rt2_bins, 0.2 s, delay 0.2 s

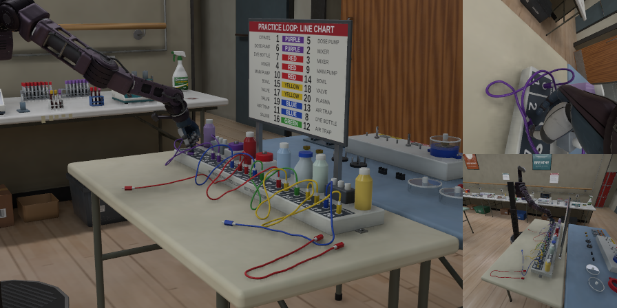R 448 -538 58, -12 -42 -90, 91 33 -27, 12, tips 13 22 104, 13 56 105, 6 37 62, -8 34 56, -18 33 50. Base. Camera -1297 -1733 526, 84 50 -22, 51 -86 0

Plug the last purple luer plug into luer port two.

0 127 129 128 111 108 125 214 128 128 128 128 128 128 128 128 128 128 128 128 128 128 128 128 128 128
